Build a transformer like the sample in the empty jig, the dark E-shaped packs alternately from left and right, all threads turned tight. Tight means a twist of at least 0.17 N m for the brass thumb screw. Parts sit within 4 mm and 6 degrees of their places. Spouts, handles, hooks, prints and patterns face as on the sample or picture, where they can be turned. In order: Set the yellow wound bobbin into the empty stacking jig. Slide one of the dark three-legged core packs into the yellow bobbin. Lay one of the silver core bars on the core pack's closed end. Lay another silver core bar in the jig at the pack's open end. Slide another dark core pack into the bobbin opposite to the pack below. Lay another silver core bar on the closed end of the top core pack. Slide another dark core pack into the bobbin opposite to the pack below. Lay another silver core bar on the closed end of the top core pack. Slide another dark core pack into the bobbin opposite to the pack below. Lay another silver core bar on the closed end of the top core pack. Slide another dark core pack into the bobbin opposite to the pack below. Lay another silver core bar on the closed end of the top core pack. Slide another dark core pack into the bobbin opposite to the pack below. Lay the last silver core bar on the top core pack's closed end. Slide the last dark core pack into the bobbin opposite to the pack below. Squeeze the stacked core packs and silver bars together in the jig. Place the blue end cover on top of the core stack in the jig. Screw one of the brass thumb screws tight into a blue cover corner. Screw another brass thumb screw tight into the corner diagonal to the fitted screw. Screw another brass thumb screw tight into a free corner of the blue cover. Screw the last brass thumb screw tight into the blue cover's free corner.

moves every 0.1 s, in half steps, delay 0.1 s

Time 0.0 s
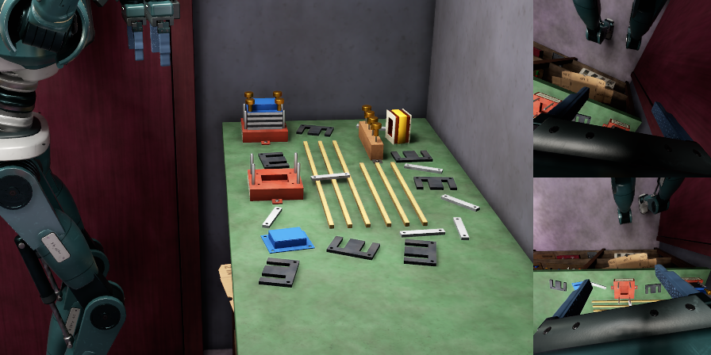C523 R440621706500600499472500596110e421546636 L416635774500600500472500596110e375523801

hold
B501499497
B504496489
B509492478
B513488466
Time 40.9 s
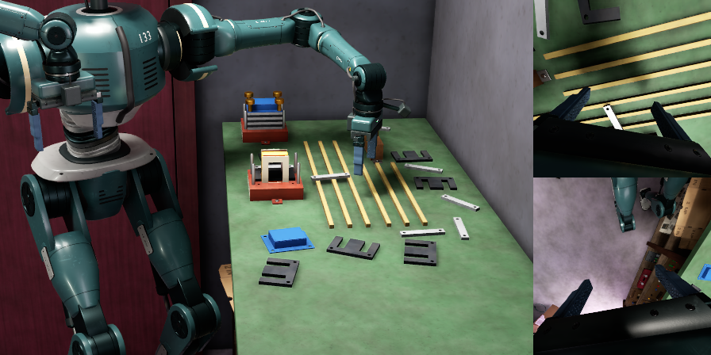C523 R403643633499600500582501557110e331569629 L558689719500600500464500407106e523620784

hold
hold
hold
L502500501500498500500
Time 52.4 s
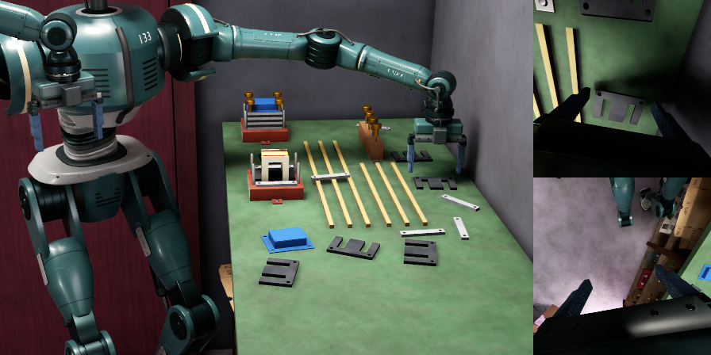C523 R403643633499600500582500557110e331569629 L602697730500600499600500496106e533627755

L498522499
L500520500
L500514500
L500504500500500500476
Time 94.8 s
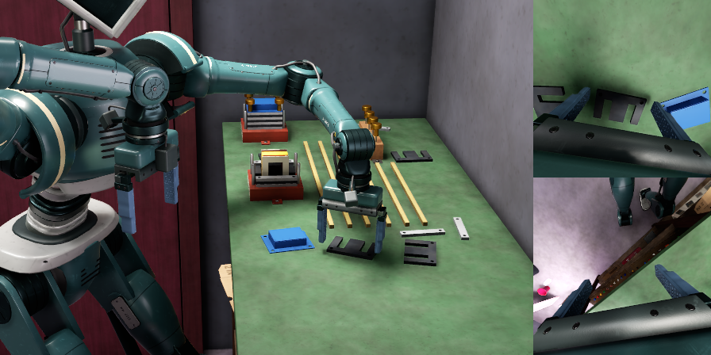C523 R453643552499600500544500590110e391568513 L541697631500600501407500536106e517632701

L500500500
hold
L500506500
L500516502
L500522502
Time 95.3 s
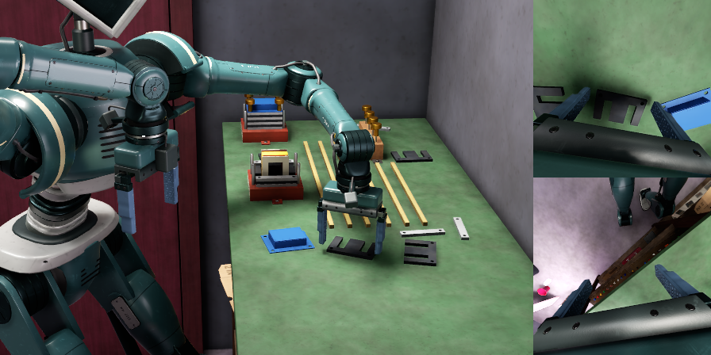C523 R453643552499600500544500590110e391568513 L542698631500600501407500536106e517632701

L500522500
L500516500
L500508500
hold
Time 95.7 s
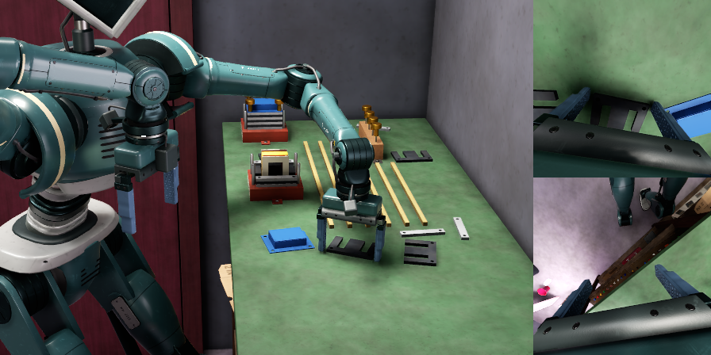C523 R453643552499600500544500590110e391568513 L541702631500600501407500536106e517634701

hold
L498500500498500500476
hold
hold
hold
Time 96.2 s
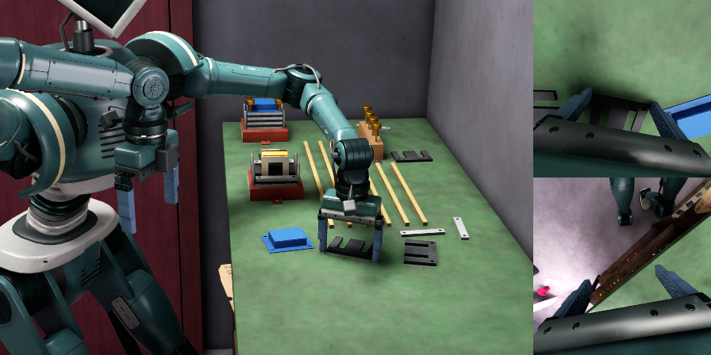C523 R453643552499600500544500590110e391568513 L541702631500600500407500536096e517634701

hold
hold
L502494500
L502480500
L496460509
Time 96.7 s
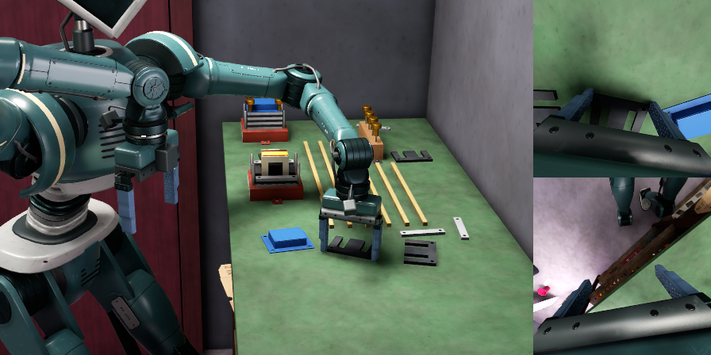C523 R453643552499600500544500590110e391568513 L541701632500600500407500536096e517634701

L484444525500496498500
L472442545500488500500
L459454564502484500500
L449470580502482500500
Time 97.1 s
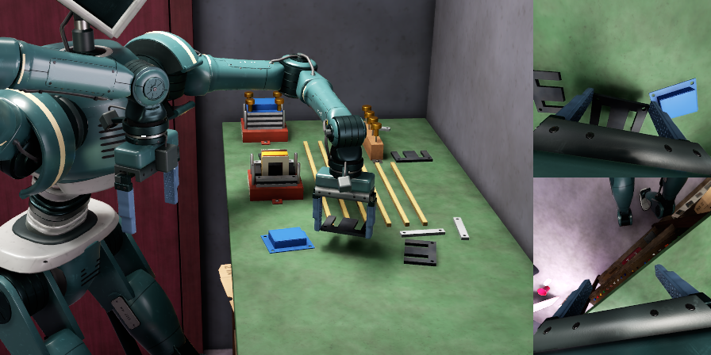C523 R453643552499600500544500590110e391568513 L537691638501600500405501531096e515630708

L443486589500480500500
L439496594500478502500
L439500596501478502500
L437500596502478500500
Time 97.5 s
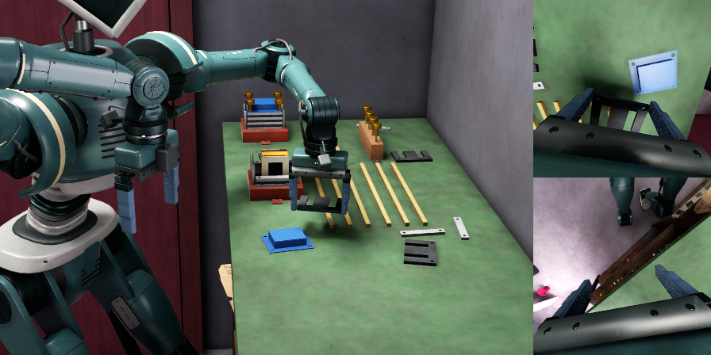C523 R453643552499600500544500590110e391569513 L525688657501600500401501517096e504626726

L437500596502478500500
L440498590502478500500
L446498585502480500500
L454500577500484500500
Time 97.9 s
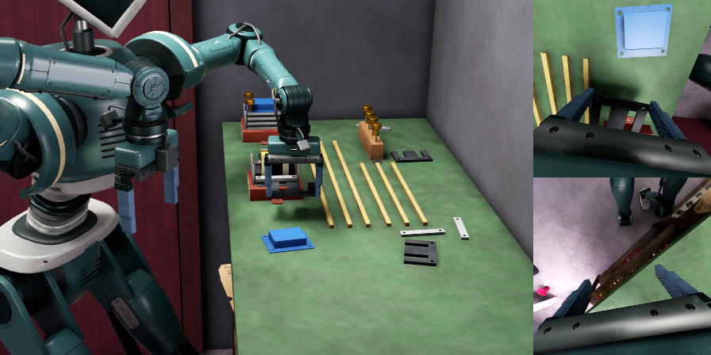C523 R453643552499600500544500590110e391568513 L511688679501600501400501499096e479619745

L465500567500488500500e414476532
L476498554502492500500
L491498535
L497500520
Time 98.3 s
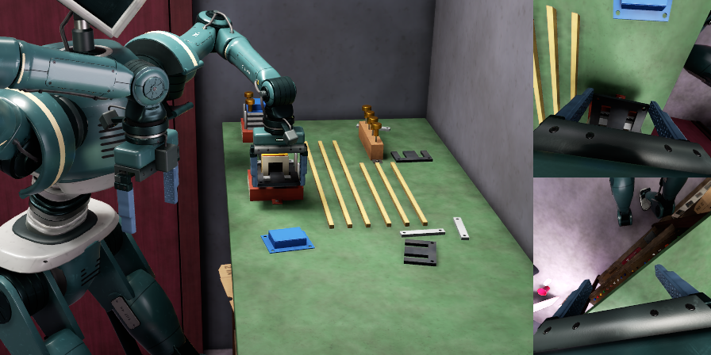C523 R453643552499600500544500590110e391568513 L505688690501600501400501493096e466615750

hold
L500498502
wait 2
L500500500
L500502502
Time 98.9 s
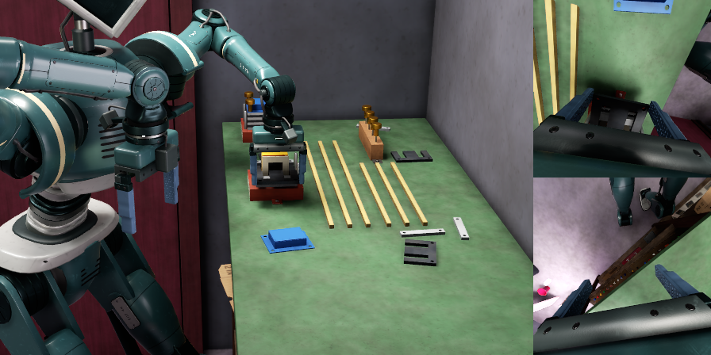C523 R453643552499600500544500590110e391568513 L505688691501600501400501493096e463614750

L500504506498498500500
L500502510
L499498512
L500498510
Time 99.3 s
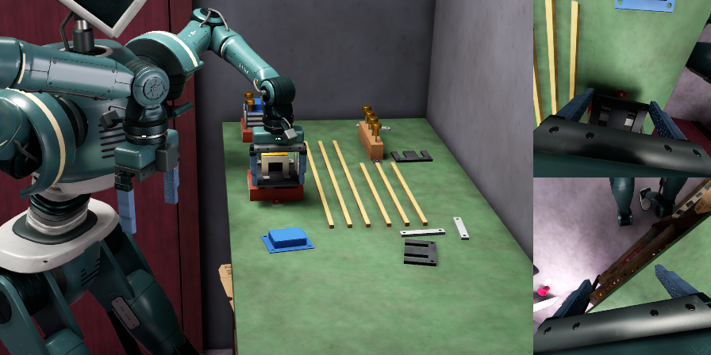C523 R453643552499600500544501590110e391568513 L505689692501600500400501492096e462614750

L500498510
L499500512
L499498512
L499498512
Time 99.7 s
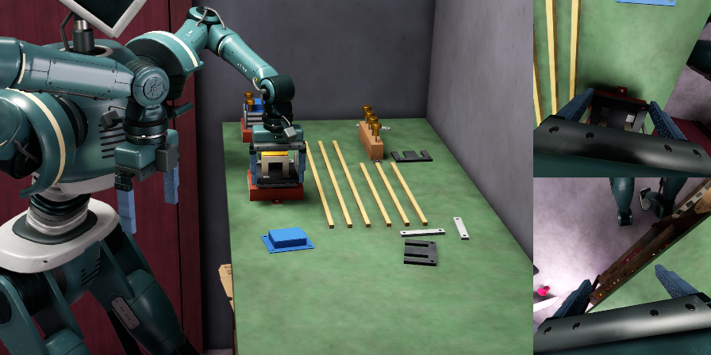C523 R453643552499600500544500590110e391568513 L505689695501600500400501492096e459613751

L500498510
L499500512
L499500512
L500498510
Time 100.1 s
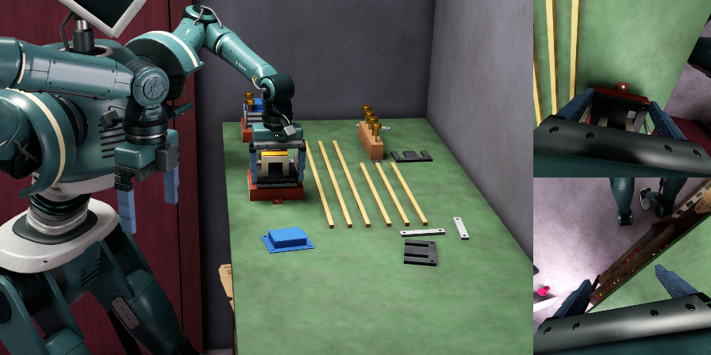C523 R453643552499600500544500590110e391568513 L505689697501600500400501492096e457612751

L500498510
L499498512
L499498512
L500498510
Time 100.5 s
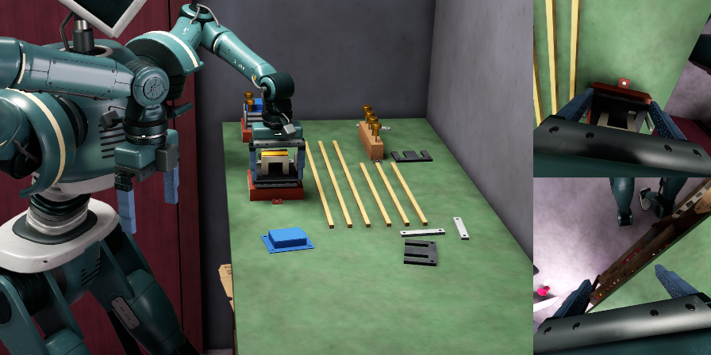C523 R453643552499600500544500590110e391568513 L505689700501600500400501492096e455611751

L500500510
L498500508
L499500504
hold
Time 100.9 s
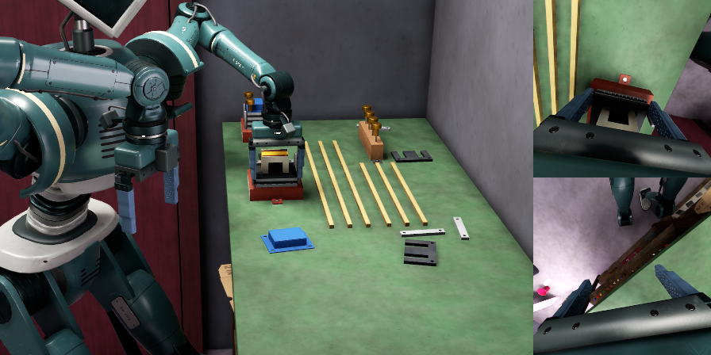C523 R453643552499600500544500590110e391568513 L505689702501600500400501492096e453611751

hold
L500500500500500500511
hold
hold
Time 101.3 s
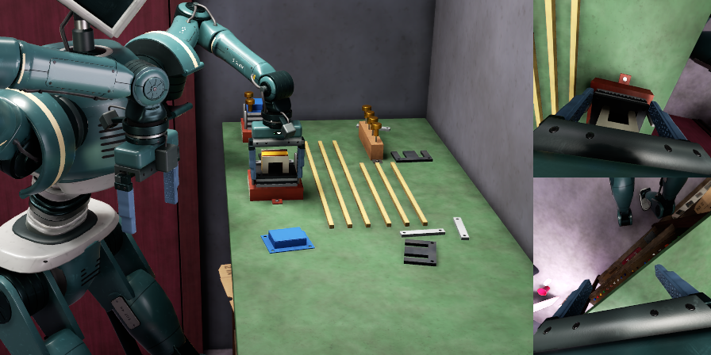C523 R453643552499600500544500590110e391568513 L505689702501600500400501492101e453610751

hold
L500496500
L500486498
L509474488
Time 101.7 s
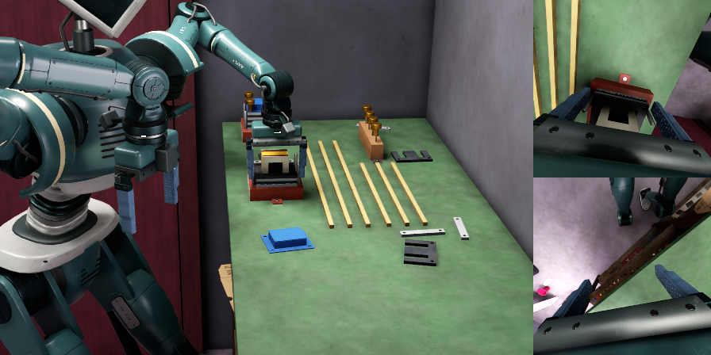C523 R453643552499600500544500590110e391568513 L505688702501600500400501492107e453610751

L525462475
L548460463
L567468453
L583480447500498502500
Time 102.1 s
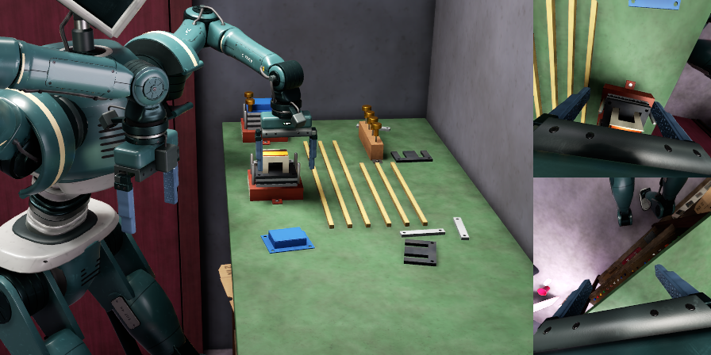C523 R452643552499600500544500590110e391568513 L514680694501600500400501492107e464614750

L592492445
L596498444500498500500
L597500442500496498500
L597500442
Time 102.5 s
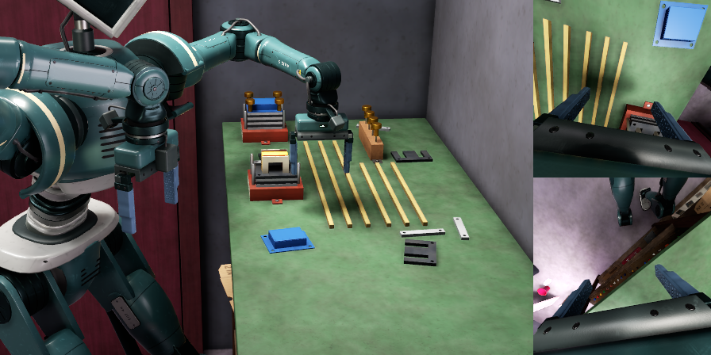C523 R453643552499600500544501590110e391568513 L531679684500600500400500490107e481619744

L599500442500498498500e586520437
L598502444e582514428
L598500444500498498500e575510424
L598502444
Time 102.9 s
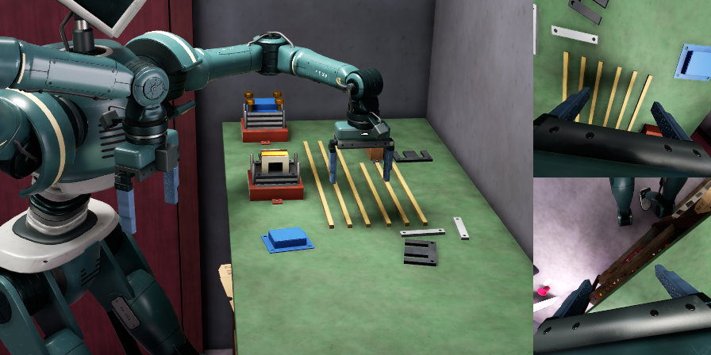C523 R453643552499600500544501590110e391568513 L552679672500600500401500489107e500624730

L598500444500498498500
L596510448500498498500
L589526450500498498500
L576548459500498498500
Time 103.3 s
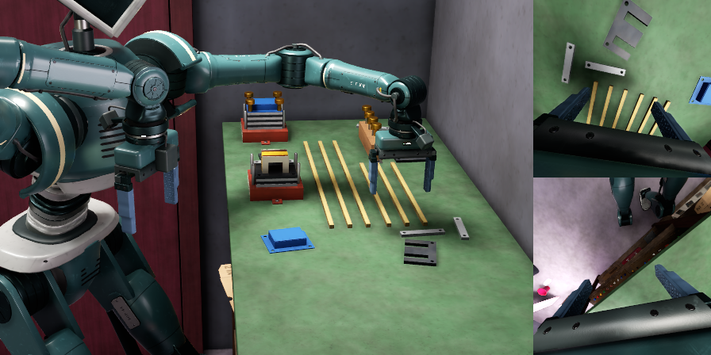C523 R453643552499600500544501590110e391568513 L572680660500600500401500487107e514626711

L559568469
L537572483
L516560494
L504538501
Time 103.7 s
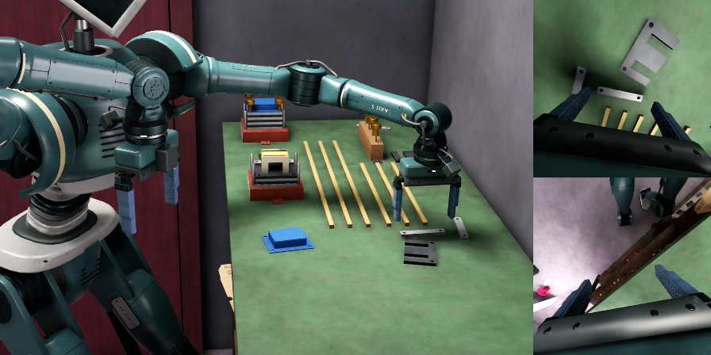C523 R453643552499600500544501590110e391568513 L583693654500600500401500486107e520631695

L501516502
hold
hold
L500502502
hold
